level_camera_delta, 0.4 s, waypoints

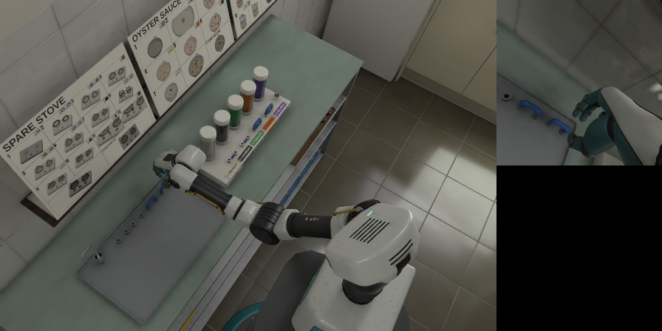R -177 1389 767, 0 100 0, -83 1 56, 28, tips 15 25 124, 24 68 125, 6 68 125, -10 40 66, -21 39 60. Base. Camera 1485, 6 86 51, 100 -8 0

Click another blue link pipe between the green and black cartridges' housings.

R486514496502501503501t500500500i500500500m500500500r500500500l500500500 B500499500
